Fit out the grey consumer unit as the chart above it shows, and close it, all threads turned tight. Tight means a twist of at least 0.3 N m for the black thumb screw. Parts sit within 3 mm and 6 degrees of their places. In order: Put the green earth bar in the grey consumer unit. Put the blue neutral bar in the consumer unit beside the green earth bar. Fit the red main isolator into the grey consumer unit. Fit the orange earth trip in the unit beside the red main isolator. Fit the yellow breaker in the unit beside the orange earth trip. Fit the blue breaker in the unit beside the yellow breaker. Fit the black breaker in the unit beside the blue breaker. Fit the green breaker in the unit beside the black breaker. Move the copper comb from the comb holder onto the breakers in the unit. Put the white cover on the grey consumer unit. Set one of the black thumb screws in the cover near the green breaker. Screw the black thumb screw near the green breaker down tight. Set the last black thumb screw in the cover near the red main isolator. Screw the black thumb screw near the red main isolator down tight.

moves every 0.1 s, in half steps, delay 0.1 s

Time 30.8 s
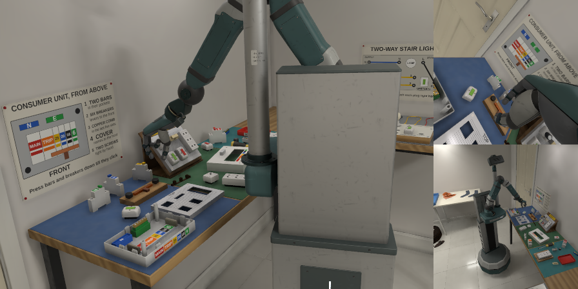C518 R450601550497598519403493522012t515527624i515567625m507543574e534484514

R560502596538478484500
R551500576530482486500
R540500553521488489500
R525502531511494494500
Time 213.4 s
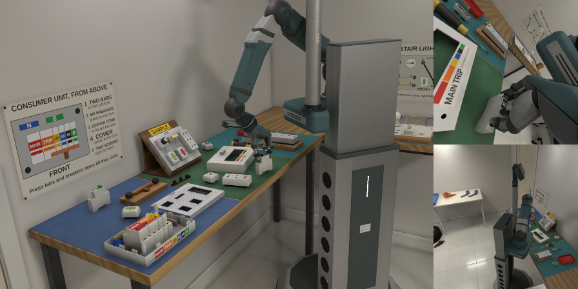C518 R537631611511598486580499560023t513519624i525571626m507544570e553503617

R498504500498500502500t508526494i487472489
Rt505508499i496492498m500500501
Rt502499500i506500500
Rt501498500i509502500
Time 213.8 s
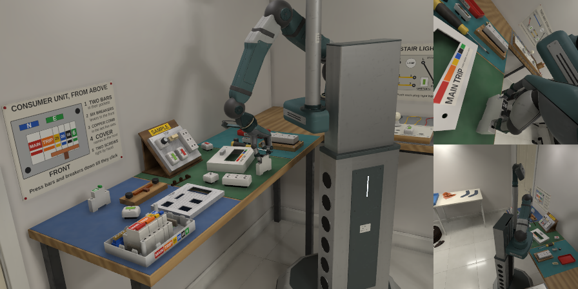C518 R536631611511598486580500559025t511517624i524570625m507544568e553503617

R500500502t500497500i505504501
Rt503491500i499513501m500500503
Rt503493500i492512500m500500504
Rt503496500i490507499m500500504
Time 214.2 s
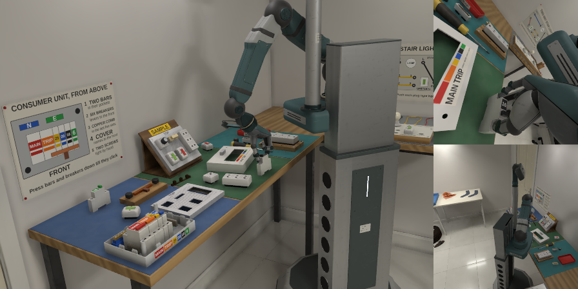C518 R536631611511598485580500559032t511513624i531576626m507544569e553503617

Rt502500500i490502499
R500492500m500500502
R502484500i495501500
R502476500
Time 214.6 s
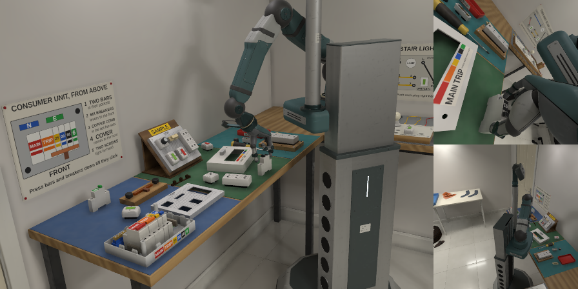C518 R536630611511598485580500559039t515509624i518583625m507544573e553503617

R500470500
R500472500
R500480500
R500490500
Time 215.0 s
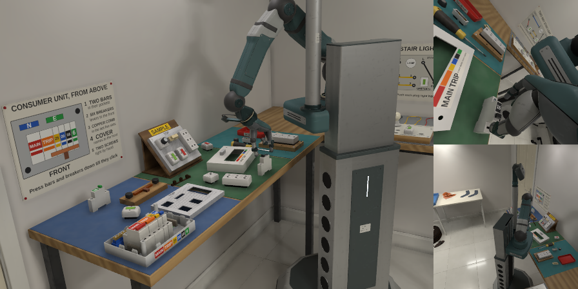C518 R537625611510598485580500560040t515509624i516584626m507544574e557499618

hold
hold
R503490506498500498500
R504478514495498497500
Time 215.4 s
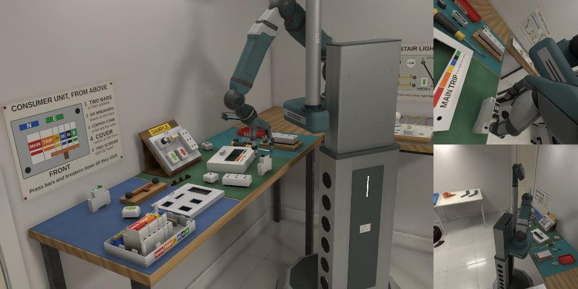C518 R537623611511598485580500560040t515509624i516584626m507544574e558498619

R505468521493498495500
R505462523493498495500
R507464521495498495500
R506474515495498497500
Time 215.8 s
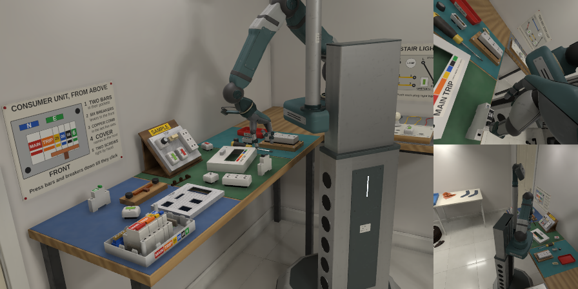C518 R537617615514597481580500561040t515509624i516584626m507544574e560494623

R503486508
hold
hold
hold
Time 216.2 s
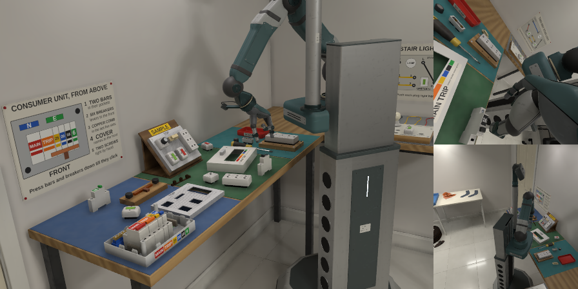C518 R538613617515597479579501561040t515509624i516584626m507544574e562492625

B502500504
B507500517
R500500500 B515500535
B522501550
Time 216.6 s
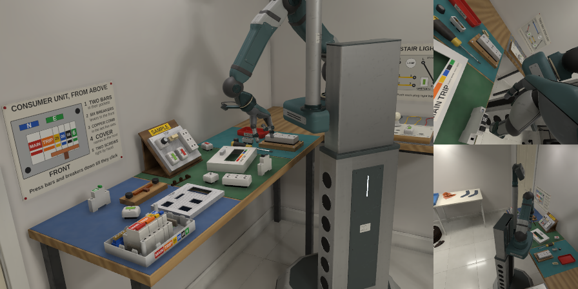C518 R538613616516597480578500563040t515509624i516584626m507544574e562492625

R500500500 B526501559
B527501561
B526501557
B521501549
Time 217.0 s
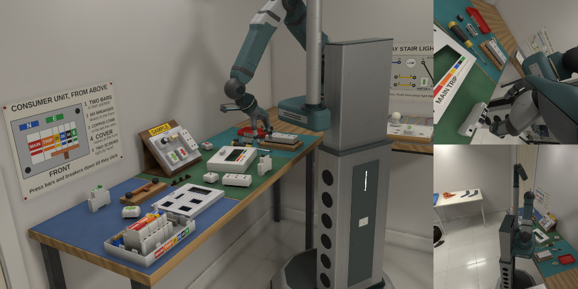C518 R537613612519597483564500577040t515509624i516584626m507544574e559492625

B514500534
R500500500 B507500517
hold
R500500502
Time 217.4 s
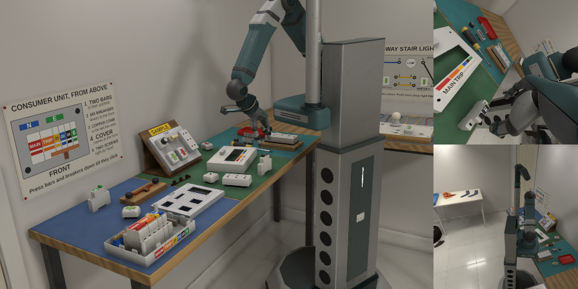C518 R537613611521597485558500582040t515509624i516584626m507544574e558492626

hold
hold
hold
R500512500 B500500500
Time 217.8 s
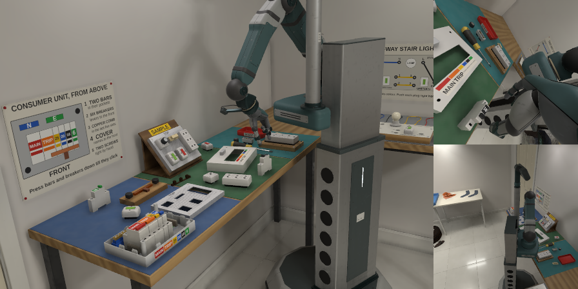C518 R537613611521597485558500582040t515509624i516584626m507544574e558492626

R500524500
R498534500500498498500
R498538500
R498532500
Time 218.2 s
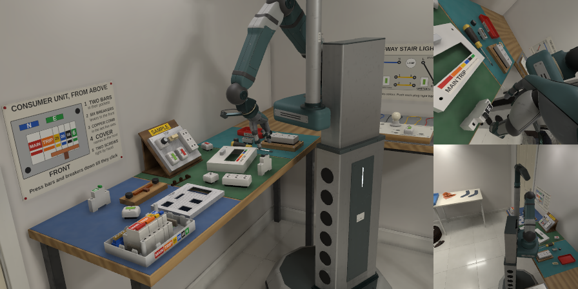C518 R537619611522596485557500582040t515509624i516584626m507544574e554496623

R500522500
hold
R500504500
hold
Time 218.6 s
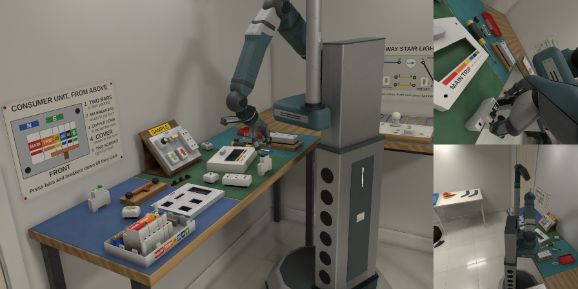C518 R537623611522596485557500582040t515509624i516584626m507544574e552498622

R500500500
R500500500
R500508500
R500518500
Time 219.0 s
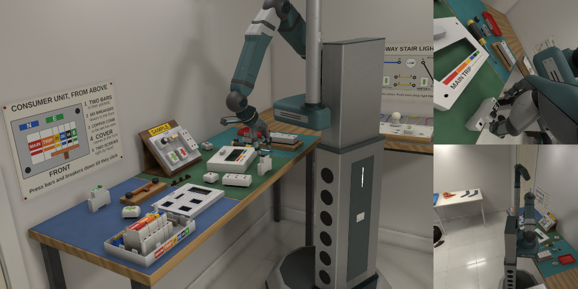C518 R537624611522596485557500582040t515509624i516584626m507544574e552498622

R500526500
R500528500
R500524500
R500518502t500505500i499496500
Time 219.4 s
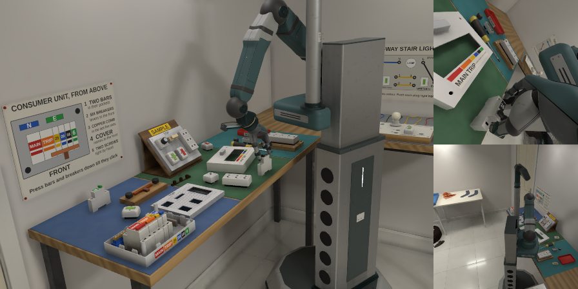C518 R537630610522596485557500582040t515509624i516584626m507544574e549502620

hold
Rt500505500i500495500
R500500500t500504500i500495500
R500500500500500500500t500503500i500495500
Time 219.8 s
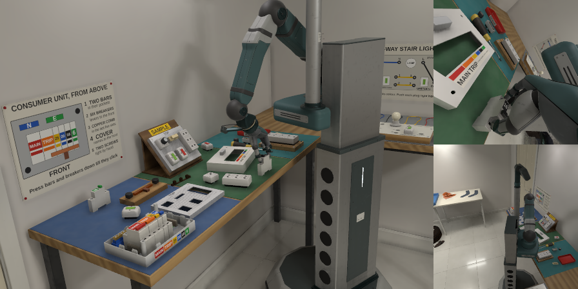C518 R537631611522596485557500582031t515515624i515578626m507544574e548503619

Rt500503500i500494500
Rt500504500i500494500
Rt500504500i500494500
Rt501505500i501494499
Rt501516497i502484496m500500497
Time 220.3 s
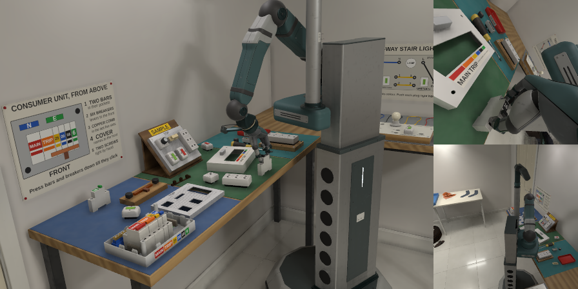C518 R537631611522596485557500582027t515517624i515573626m507544574e548503619

Rt502526494i503475492
Rt502528493i503474492m500500497
Rt502529492i504473491m500500497
Rm500500497
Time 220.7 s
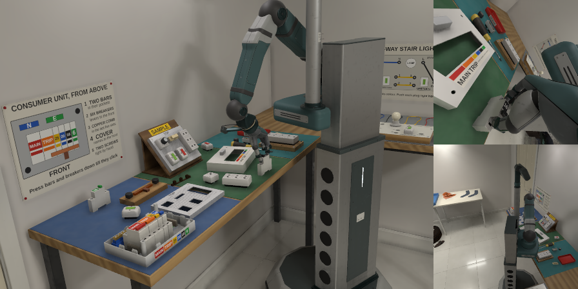C518 R537631611522596485557500582025t515518624i514572625m507544571e548503619

Rm500500497
Rt502528493m500500497
hold
R500496500m500500497
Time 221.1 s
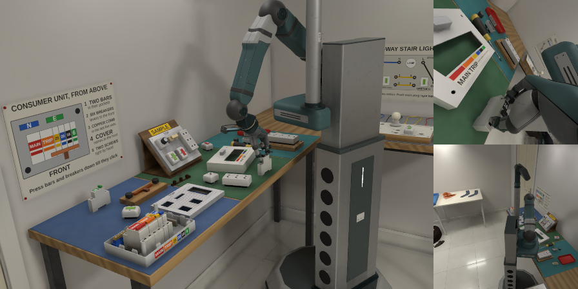C518 R537631611522596485557500582024t515518624i515572625m507544567e548503619

R500472500
R500440500m500500497
R500402502
R500378502498498500500
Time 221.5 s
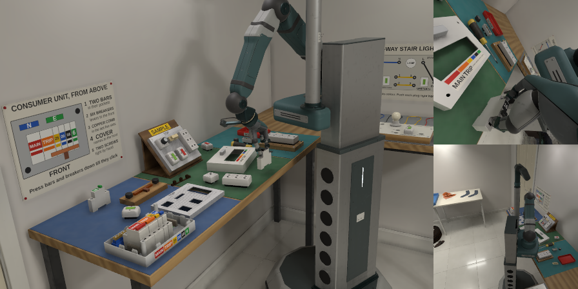C518 R536619611522596485557500582024t515518624i515572625m507544563e554495624

R494378503492494499500
R491394505486490500500
R483434508478484501500
R477472511474480502500
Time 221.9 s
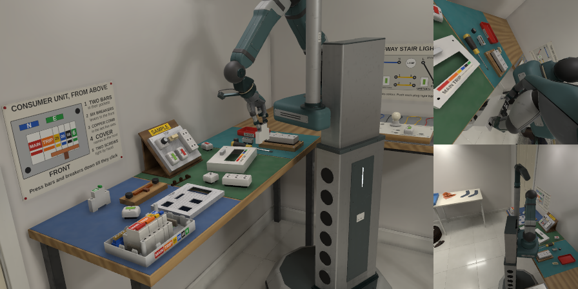C518 R534597611522594476551510586024t515518624i515572625m507544563e567484634

R472494514468474503500
R468500515465468507500
R466502517463462509500
R464502517462456514500
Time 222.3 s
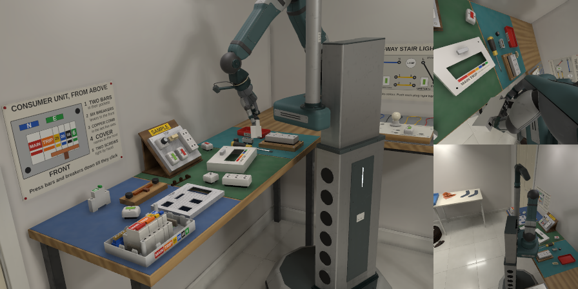C518 R528596614527586458529534589024t515518624i515572625m507544563e569481640

R458502520462450520500
R457500522465446523500
R457500522469440527500
R455500525474436530500
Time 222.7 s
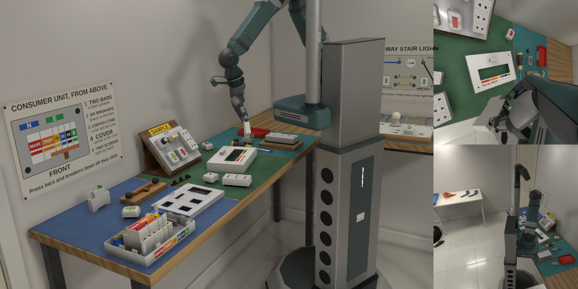C518 R518596619534578448487559580024t515518624i515572625m507544563e571479646

R453498527480432533500
R454498529487428534500
R456498529493426537500
R456498531499426538500
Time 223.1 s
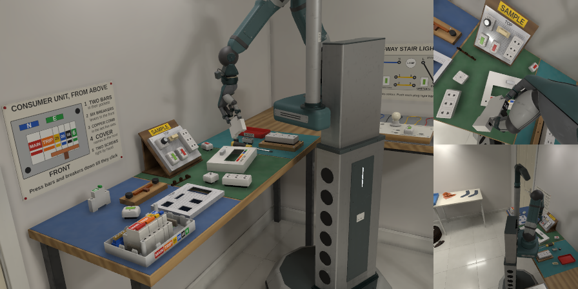C518 R508596625539582459436557552024t515518624i515572625m507544563e573478650

R458496532506428540500
R462496534512430539500
R467496535518434538500
R469498535522438537500
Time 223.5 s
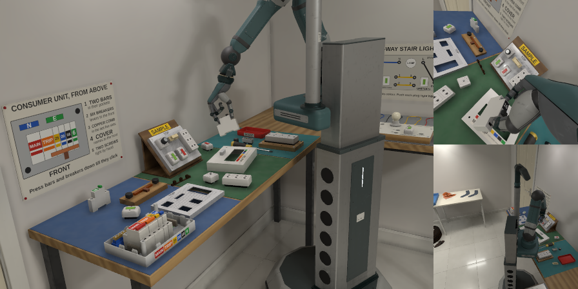C518 R499596633529594484406531511024t515518624i515572625m507544563e575477652

R472498532523442535500
R474498530525448531500
R480500529526456527500
R484500527524462525500
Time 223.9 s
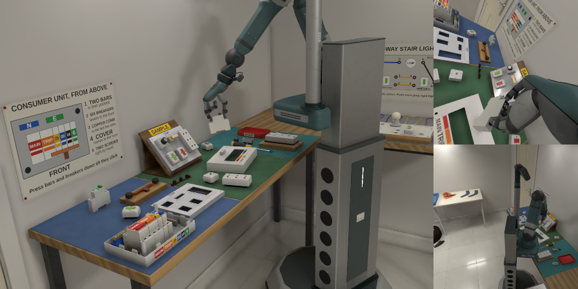C518 R492596640507599509403509477024t515518624i515572625m507544563e576477654

R487500522521468521500
R488500518519474518500
R492500513514484512500
R495500509509490507500
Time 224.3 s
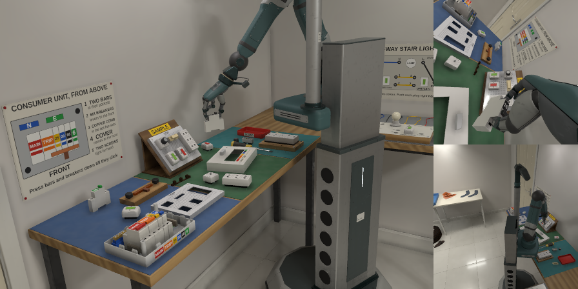C518 R489596645490597523409500459024t515518624i515572625m507544563e576477654

hold
hold
R500498502
hold
hold
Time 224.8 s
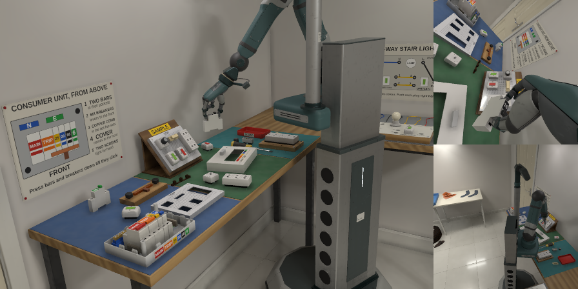C518 R489596645489596524410500457024t515518624i515572625m507544563e576477654

hold
B499500498
B494500491
B487500481
B480500471
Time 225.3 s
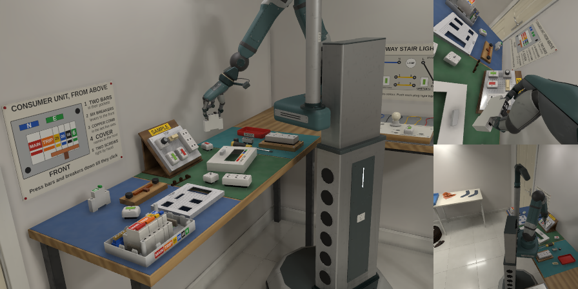C518 R490596647490596524409500460024t515518624i515572625m507544563e578477653

B475501463
R502500502 B469501454
B463502446
B458502439
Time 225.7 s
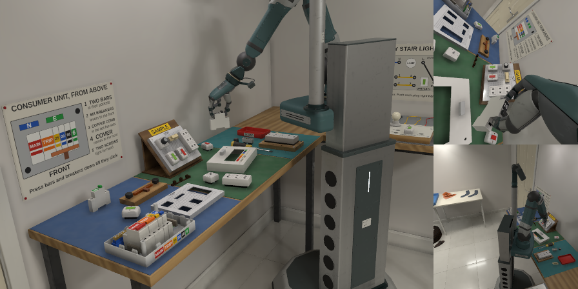C518 R498596652493596526404500472024t515518624i515572625m507544563e586477646

B454503434
B451503429
B448504424
R500498500 B447504421
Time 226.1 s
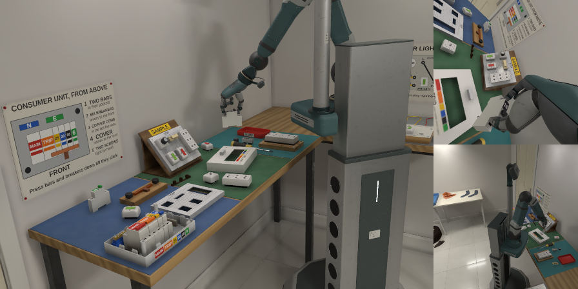C518 R512596656499596527400500494024t515518624i515572625m507544563e597477632

B446504421
B445504421
B445504421
B446504422
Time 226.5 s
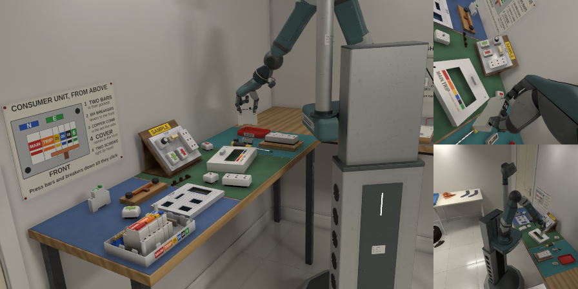C518 R527596658504596526401500515024t515518624i515572625m507544563e603477619

B449504425
R500500502 B452504430
B455503436
B459503443
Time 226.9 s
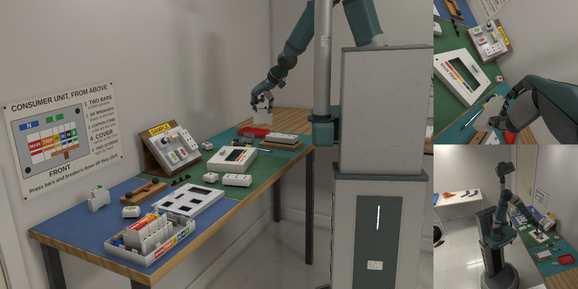C518 R544596656511596524408500539024t515518624i515572625m507544563e609477597

B465503449
R500500502 B470502457
B476502468
B482501476
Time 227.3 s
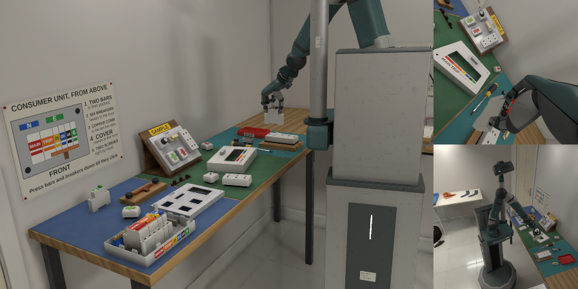C518 R552596654514596523414500550024t515518624i515572625m507544563e609477588

R500500500 B489501484
R500500500 B495501492
B497501497
B493501498
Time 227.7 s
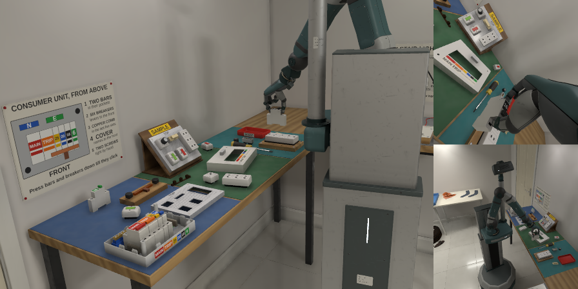C518 R554596652514596522415500553024t515518624i515572625m507544563e608477583

B486501498
B479501500
B474501503
B468501505
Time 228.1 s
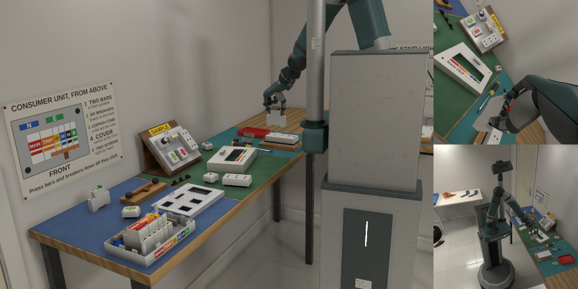C518 R553596646515596522416500555024t515518624i515572625m507544563e606477578

B463500506
B457500507
B452500506
B448500505
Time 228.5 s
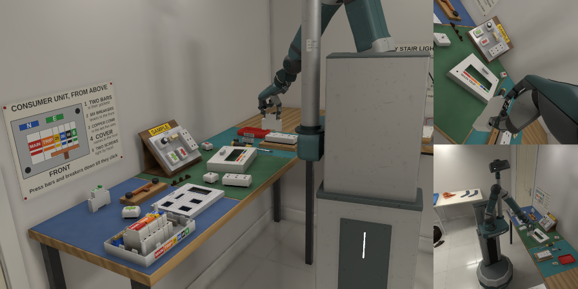C518 R544596629515596522416500555024t515518624i515572625m507544563e598477559

B444500505
B440499505
B436499505
B433499504
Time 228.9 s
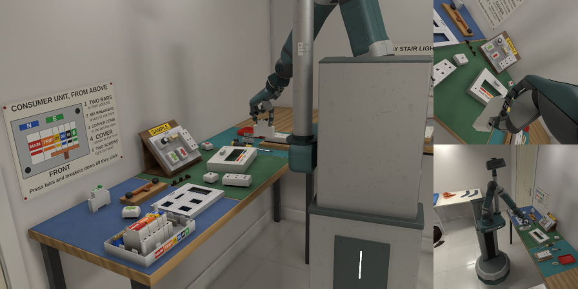C518 R533596605515596522416500554024t515518624i515572625m507544563e587477535

B431499503
B430499502
B428499501
B427499500
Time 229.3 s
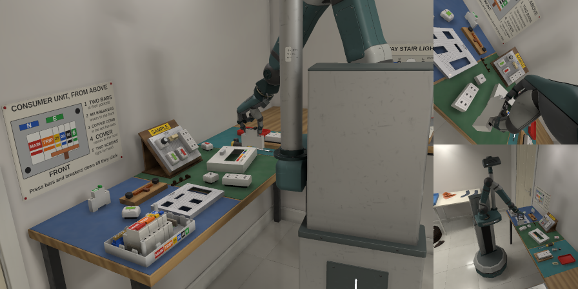C518 R520596577515596522416500554024t515518624i515572625m507544563e574477507

B426499500
B426499499
B427499499
B428499498
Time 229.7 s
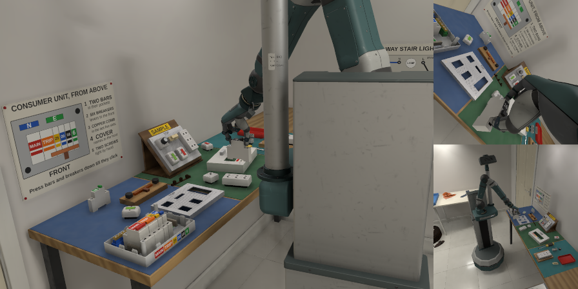C518 R507596547515596522416500554024t515518624i515572625m507544563e561477478

B430499498
B432499497
B435500497
B438500497
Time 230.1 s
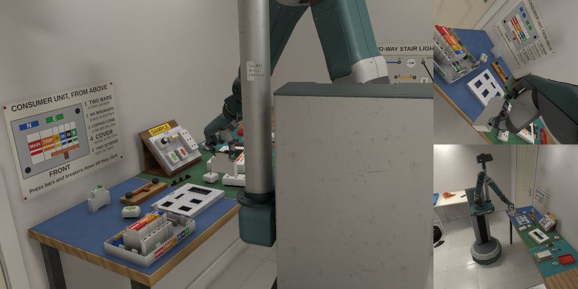C518 R495596520515596522416500554024t515518624i515572625m507544563e549477451

B441500499
Rt502529492i504473492m500501500 B445500500
B450500499
B454500499
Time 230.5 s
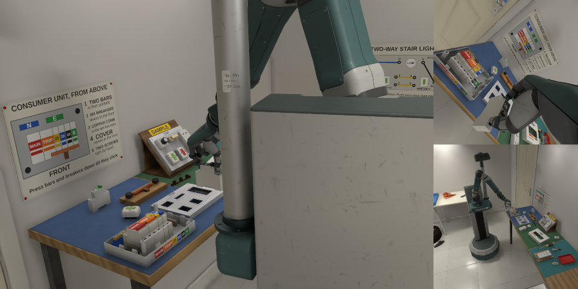C518 R485596498515596522416500554025t515518624i516572625m507545563e539477429

B459500500
B465500500
B471500500
B476500500
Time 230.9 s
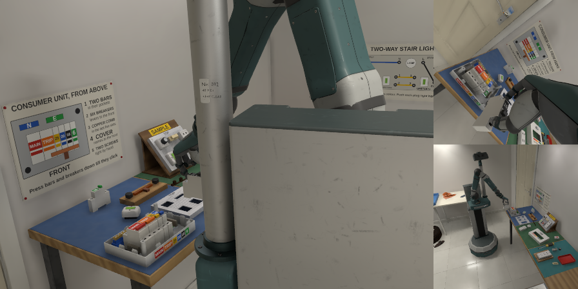C518 R479596484515596522416500554025t515519624i516572626m507545563e533477414

R500500502 B482500500
B488500500
hold
hold
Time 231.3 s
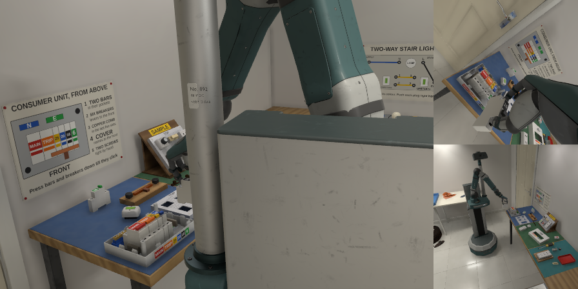C518 R477596479515596522416500554025t514519624i516572626m507545563e530477409

hold
hold
hold
R486504516
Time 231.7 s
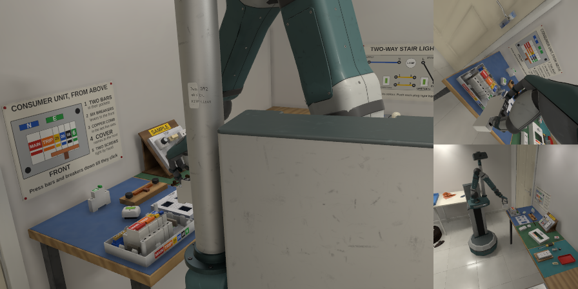C518 R477596479515596522416500554025t514519624i516572626m507545563e530477409

R471512538
R452520563500502502500
R437524580
R430526587
